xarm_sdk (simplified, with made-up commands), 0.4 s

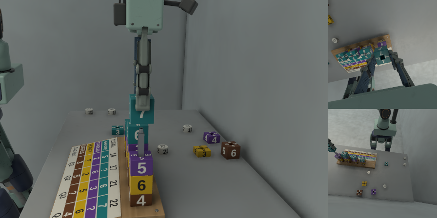R 413 -445 1065, 0 1 -100, -9 -100 -1, 43. Base. Camera 308 -993 1197, 25 93 -27, 97 -25 4
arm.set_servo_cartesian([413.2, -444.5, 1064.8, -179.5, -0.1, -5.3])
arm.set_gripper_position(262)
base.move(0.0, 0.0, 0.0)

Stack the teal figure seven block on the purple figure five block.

arm.set_servo_cartesian([413.0, -444.7, 1059.4, -179.7, -0.1, -5.3])
arm.set_gripper_position(202)
base.move(0.0, -0.1, 0.0)
